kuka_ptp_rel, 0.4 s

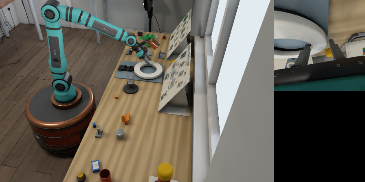R joints 9 1 116 -12 25 17, 754 -127 46, 60 -18 -78, 29 96 1, 52. Camera 426 -1578 1029, 12 75 -65, 99 -16 0

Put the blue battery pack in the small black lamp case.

PTP_REL {A1 3.88, A2 -3.43, A3 -3.83, A4 0.91, A5 7.49, A6 -0.41}
